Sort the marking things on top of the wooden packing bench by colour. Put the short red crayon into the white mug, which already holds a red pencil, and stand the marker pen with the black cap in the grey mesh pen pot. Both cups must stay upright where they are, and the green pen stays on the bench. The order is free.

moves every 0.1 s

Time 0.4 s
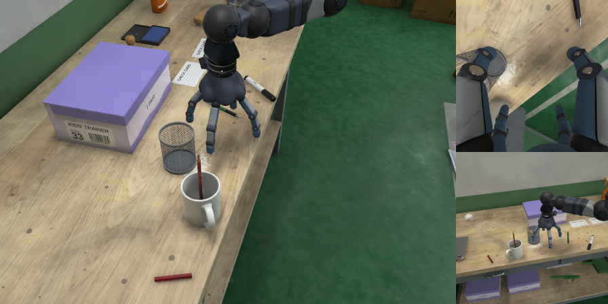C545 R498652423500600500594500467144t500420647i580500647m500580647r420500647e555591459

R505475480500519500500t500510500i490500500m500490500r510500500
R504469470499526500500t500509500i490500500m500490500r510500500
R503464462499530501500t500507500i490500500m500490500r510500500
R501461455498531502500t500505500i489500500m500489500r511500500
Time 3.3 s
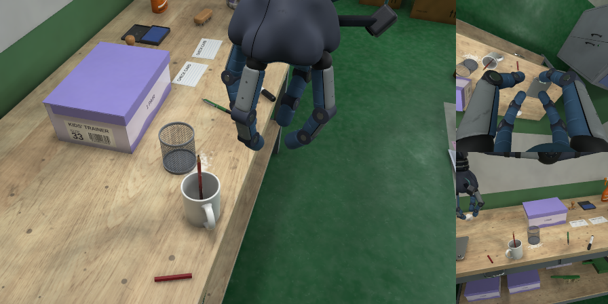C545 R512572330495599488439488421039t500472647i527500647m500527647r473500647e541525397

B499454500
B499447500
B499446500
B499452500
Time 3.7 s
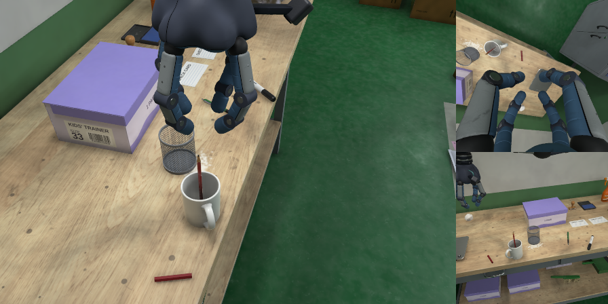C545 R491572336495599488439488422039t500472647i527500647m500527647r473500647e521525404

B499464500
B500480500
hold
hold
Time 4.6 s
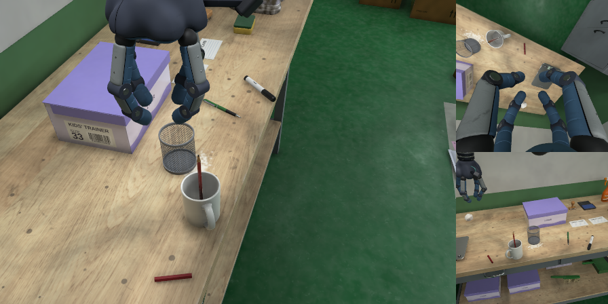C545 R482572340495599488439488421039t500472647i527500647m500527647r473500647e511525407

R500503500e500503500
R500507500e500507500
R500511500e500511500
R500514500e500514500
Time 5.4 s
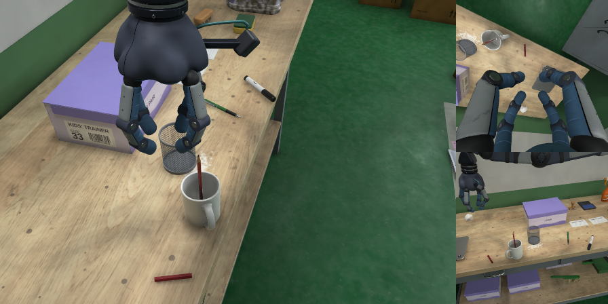C545 R482584339495599488439488422039t500472647i527500647m500527647r473500647e511536407

R500527500e500525500
R500524500e500524500
R500523500e500524500
R500524500e500524500
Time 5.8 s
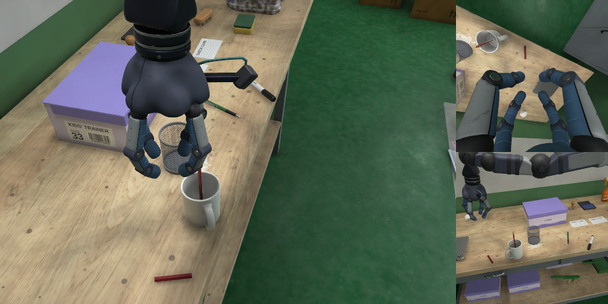C545 R482595339495599488439487422039t500472647i527500647m500527647r473500647e511546407

R500523500e500524500
R500522500e500523500
R500522500e500523500
R500523500e500523500
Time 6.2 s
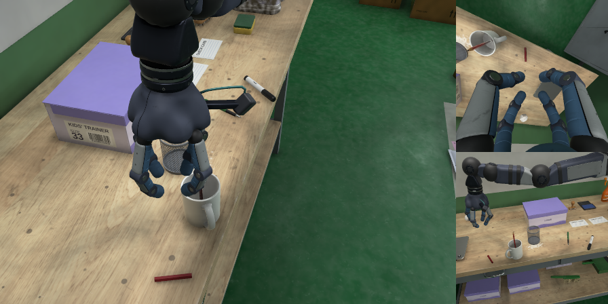C545 R482606339495599488439488421039t500472647i527500647m500527647r473500647e511556407

R500523500e500523500
R500523500e500524500
R500524500e500524500
R500524500e500524500
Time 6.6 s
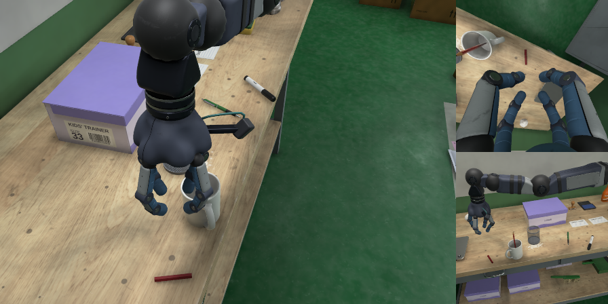C545 R482616340495599488439488421039t500472647i527500647m500527647r473500647e511566407

R500524500e500524500
R500522500e500523500
R500522500e500523500
R500522500e500523500
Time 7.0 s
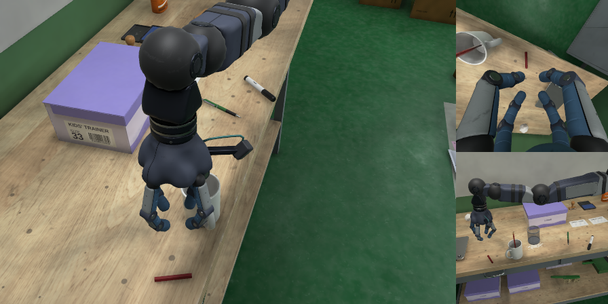C545 R482626339495599488439488421039t500472647i527500647m500527647r473500647e511576407

R500523500e500523500
R500523500e500523500
R500524500e500524500
R500524500e500524500
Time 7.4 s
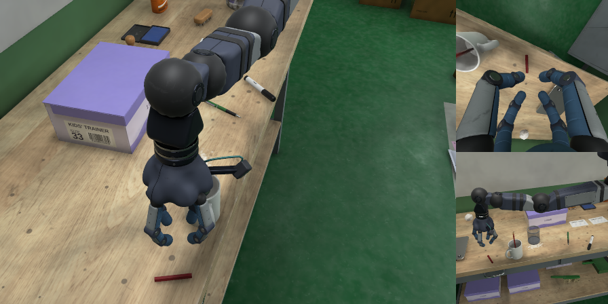C545 R482634340495599488439488421039t500472647i527500647m500527647r473500647e511586407

R500524500e500524500
R500523500e500523500
R500522500e500522500
R500522500e500522500
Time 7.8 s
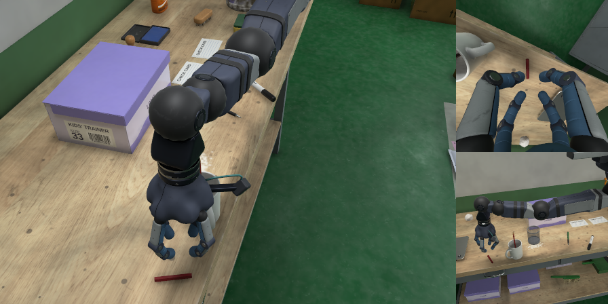C545 R482645340495599488439488421039t500472647i527500647m500527647r473500647e511596407

R500521500e500522500
R500522500e500523500
R500523500e500523500
R500523500e500522500
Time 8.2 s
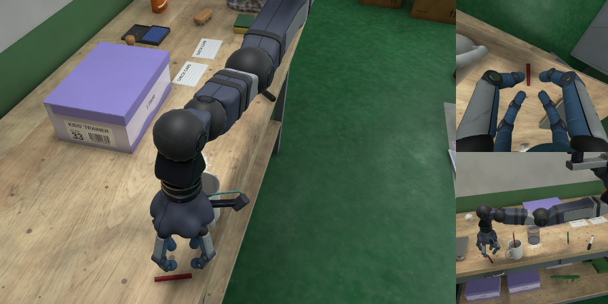C545 R482655340495599488439488421039t500472647i527500647m500527647r473500647e511606407

R500520500e500520500
R500516500e500518500
R500512500e500515500
R500508500e500510500
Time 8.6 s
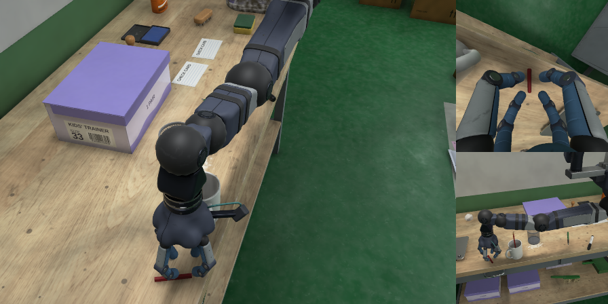C545 R482661340495599488439488421039t500472647i527500647m500527647r473500647e511613407

R500504500e500505499
hold
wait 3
R500501500
hold
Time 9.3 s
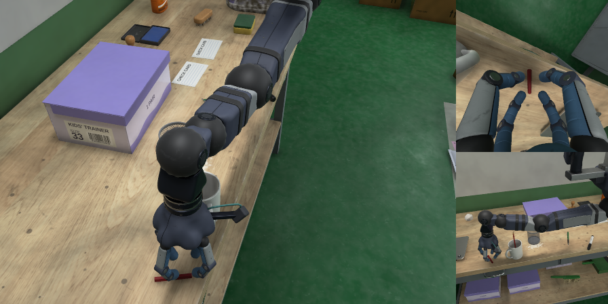C545 R482662340495599488439488421039t500472647i527500647m500527647r473500647e511615407

hold
R499504500t500502500i498500500m500498500r502500500
R499508500t500502499i497500499m500497499r503500499
R499514501500501500500t500506498i491500497m500491497r509500497
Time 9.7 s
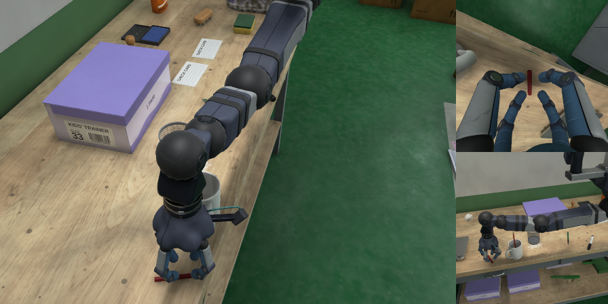C545 R481664340495599488439487422035t500474646i526500646m500525646r475500646e511615407

R499518501t500500501i499500500m500499500r501500500
R499519501t500503499i495500498m500495498r505500498
R499516500t500499501i503500501m500503501r497500501
R500511500i502500501
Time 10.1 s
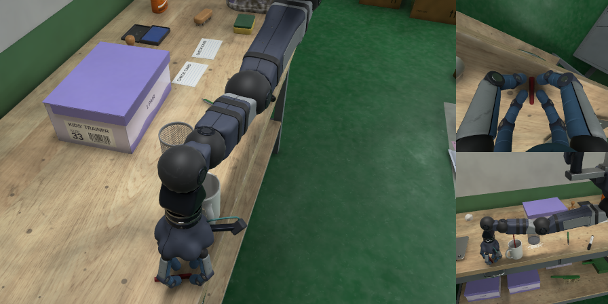C545 R481671340495599488439488422030t500476646i522500645m500522645r478500645e511619408

R500506500
R500503500
Rr499500501
Rt500500501i499500501m500500501r500500501
Rt500503500i496500500m500496500r504500500
Rt500504501i495500500r505500500
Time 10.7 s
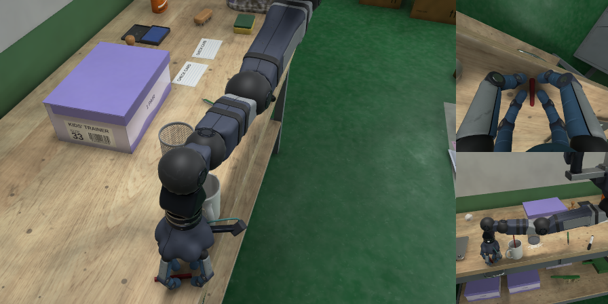C545 R481672340495599488439488422029t500478646i522500647m500523646r477500647e511619408

Ri494500500m500495500r505500500
Rt500503501i495500500m500496500r505500500
Rt500504501i495500500m500496501r505500500
Rt500504500i494500500m500495500r505500500
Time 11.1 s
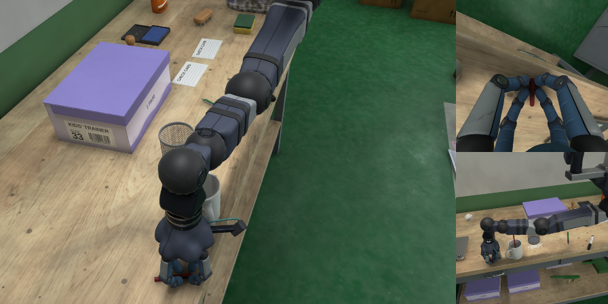C545 R481672340495599488439488422019t500483646i517500647m500518647r482500647e511619408

Rt500505500i494500500m500495500r505500500
Rt500505500i494500500m500494500r506500500
Rt500499501i499500500m500495500r506500500
Rt500498500i500499499m500494500r506500500
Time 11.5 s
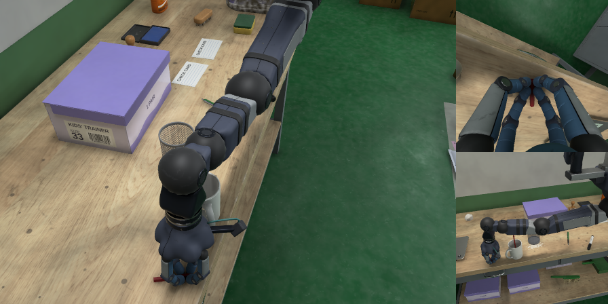C545 R481672340495599488439488422011t500486647i514501648m500513647r487500648e511620408

Rt500503499i494499497m500496498r504500498
Rt500507497i488499494m499492495r508501495
Rm499492495r508501495
Ri490499496
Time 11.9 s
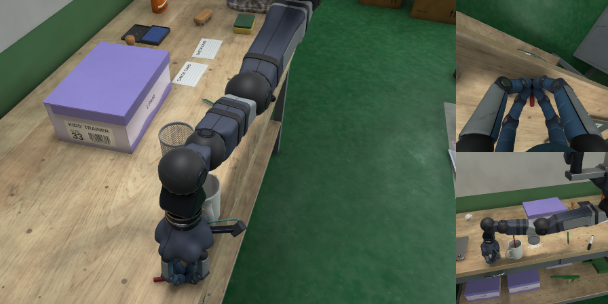C545 R481672340495599488439487422007t500488646i511501646m501511646r489499646e511620408

Rt500504498
hold
Rt500505498r508502496
Rt500506497i490498494m499491495r509502495
R500501500500501500500i488498494m498490495r510502495
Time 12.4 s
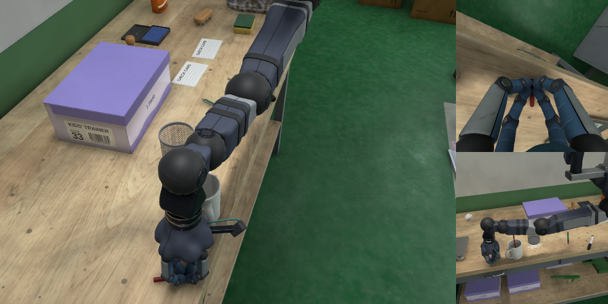C545 R481672340495599488439487422007t500488646i511501647m501511646r489499646e511620408

R500497498498503501500t500507496i487498493m498489493r511502493
R499490496496505501500t500508496i486498493m498487493r512503493
R499479495492509502500t500508496i486498492r514503492
R499468494487512503500i485498491m498486492
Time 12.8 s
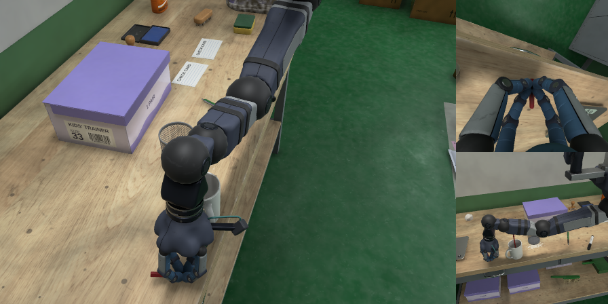C545 R481666338491598480431479430005t500490645i510502646m501511646r490498646e512623409

R501462500483514503500t500508496r514504492
R502457507480514503500
R503454513478513503500
R504454518477512504500
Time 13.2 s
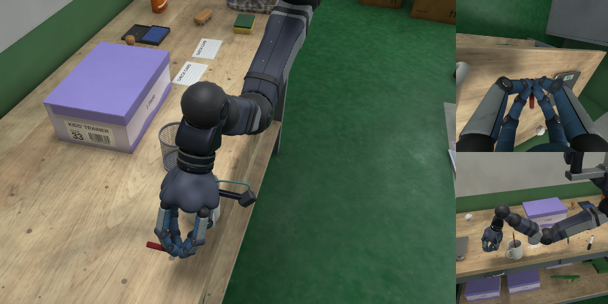C545 R481647340480587454421458454005t500490645i510502646m501511646r490498646e513636413

R505456521475512504500
R506458523474511503500i484497491m497486492r514506492
R505464521476508503500
R504471517480506502500
